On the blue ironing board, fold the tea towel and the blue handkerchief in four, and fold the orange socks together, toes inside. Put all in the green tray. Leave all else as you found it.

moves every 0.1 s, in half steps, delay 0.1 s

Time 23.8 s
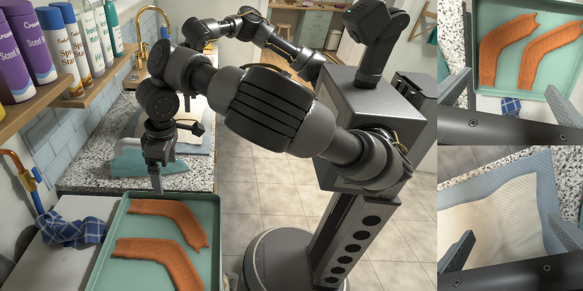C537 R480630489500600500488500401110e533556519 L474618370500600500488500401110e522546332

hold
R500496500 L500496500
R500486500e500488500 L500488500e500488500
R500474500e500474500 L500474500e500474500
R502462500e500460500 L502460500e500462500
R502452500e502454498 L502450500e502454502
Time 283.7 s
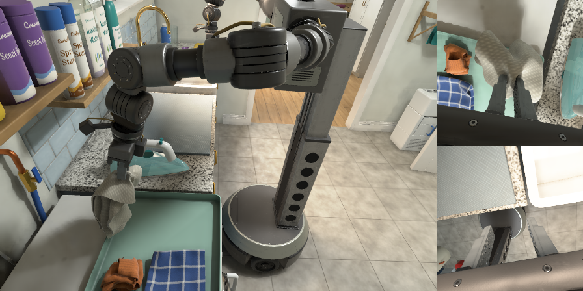C537 R498618596500599483502517599050e535531653 L447622372476597500502501600012e521538364

L561566499500498504500
L569566497
L570566500502500504500
L570566500
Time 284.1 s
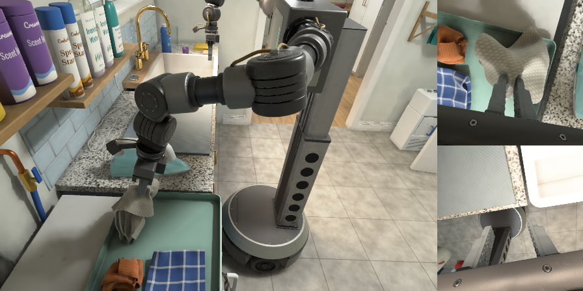C537 R498618596500599483502517599050e535531653 L459635372474597499501501600012e531546358

L572566500502500502500
L570566500500500502500
L571566498500500504500
L569566497
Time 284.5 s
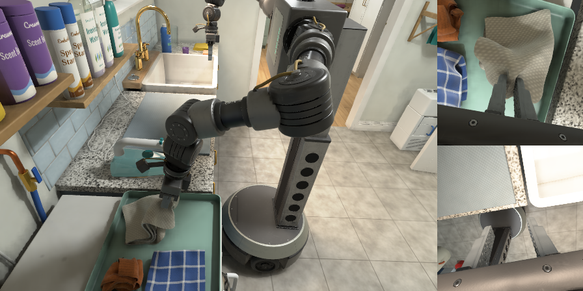C537 R498618596500599483502517599050e535531653 L473649372472596500501501600012e542553353

L571566498502500504500
L568566499
L566560499500498504500
L552548500
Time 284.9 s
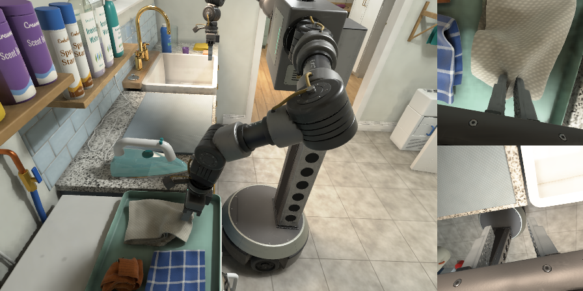C537 R498618596500599483502517599050e535531653 L487662372470595500501501600012e551557351

L538536500
L520518500
hold
hold
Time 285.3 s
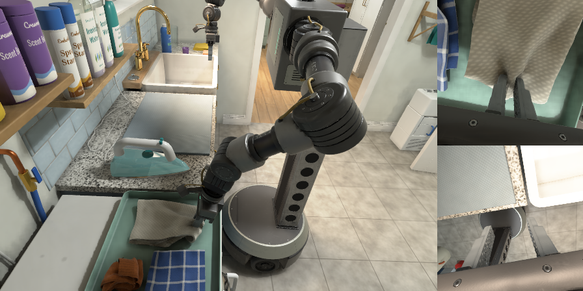C537 R498618596500599483502517599050e535531653 L493668372469595499501501600012e555559350

hold
L500502500500500500514
L500504500500500500512
hold
hold
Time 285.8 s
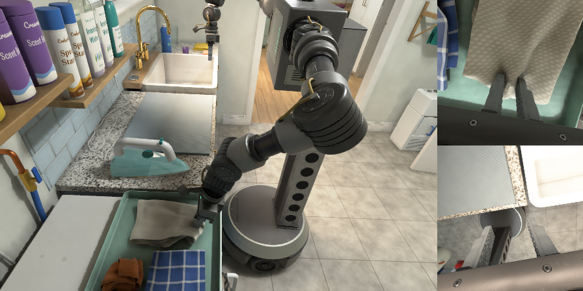C537 R498618596500599483502517599050e535531653 L494669372469595499501501600024e555559350

L500500500500500500524
L500502500
L500504500502500500540
L502504500500500500540
L502500500500500500533
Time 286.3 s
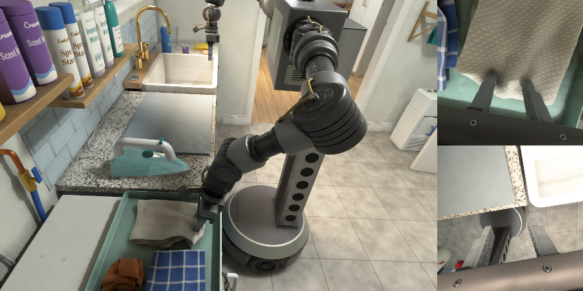C537 R498618596500599483502517599050e535531653 L494669372469595500501500600047e555559350

L504480500
L506456501
L508436501
L508426501
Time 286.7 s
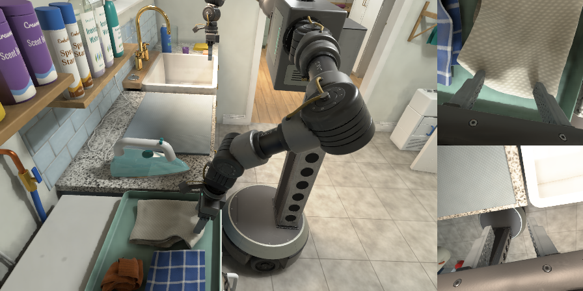C537 R498618596500599483502517599050e535531653 L495663372469595500501500600072e558558349

L509410507500500496500
L512394515501500492500
L521388530502500486500
L528392539504502482500
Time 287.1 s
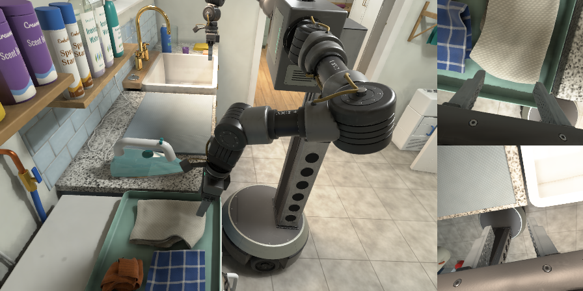C537 R498618596500599483502517599050e535531653 L497644374472596500501500600072e568557348

L530404541504502484500
L526418537505500487500
Re500502500 L523430533507500491507e494482499
L517442526510500497500e510480499
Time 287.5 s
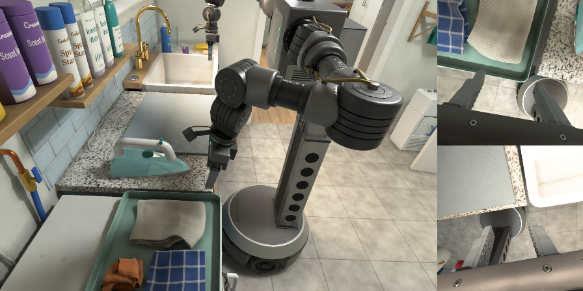C537 R498618596500599483502517599050e535531653 L503625382480598504502497600072e567555348

L516458520510502499500e518484500
L507478511e510492499
hold
L500500502500500500500
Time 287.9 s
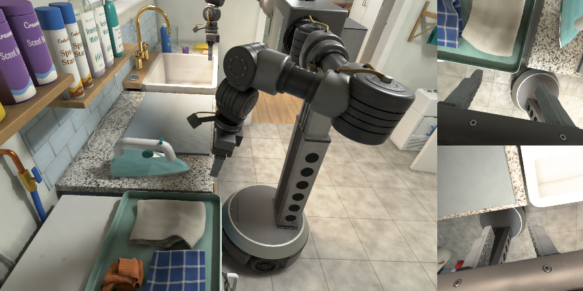C537 R498618596500599483502517599050e535531654 L505618385481598509502492600079e569552348

hold
hold
hold
hold
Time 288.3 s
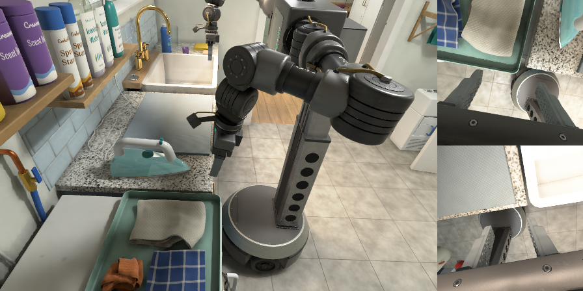C537 R498618596500599483502517599050e535532654 L505618385480598508502492600079e569552348

hold
hold
hold
hold
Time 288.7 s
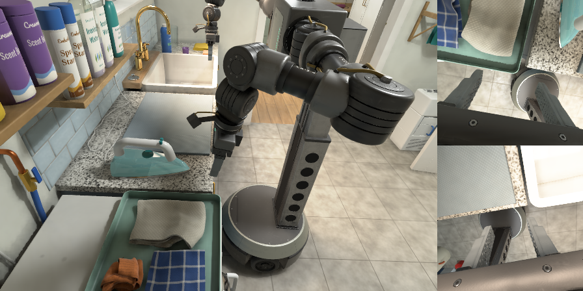C537 R498618596500599483502517599050e535532654 L505618385481598509502492600079e569552348

hold
hold
hold
hold
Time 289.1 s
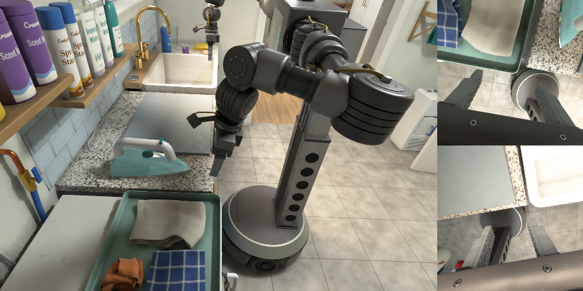C537 R498618596500599483502517599050e535532654 L505618385481598509502492600079e569552348

done
